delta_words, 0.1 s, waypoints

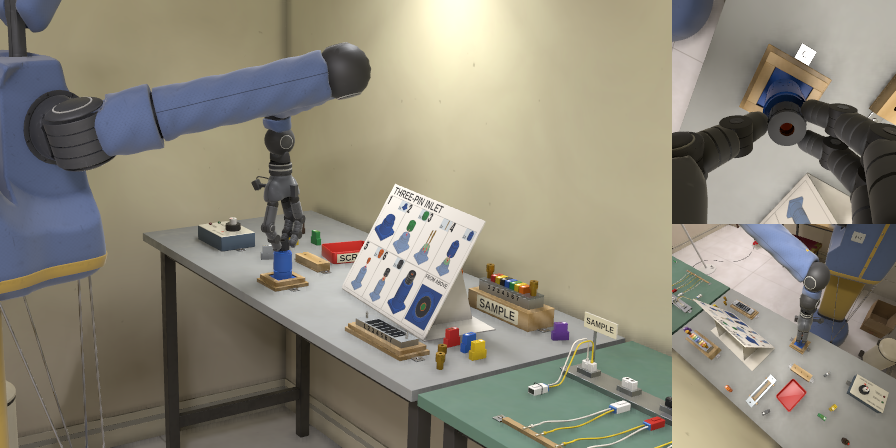R -129 742 2701, 3 100 1, 54 -2 84, 26, tips 0 -25 176, 15 24 178, -15 24 177. Camera 859, 0 25 97, 100 -1 0

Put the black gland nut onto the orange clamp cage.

R left 1 ccw 10 open 4t500498500i500502500m500503500
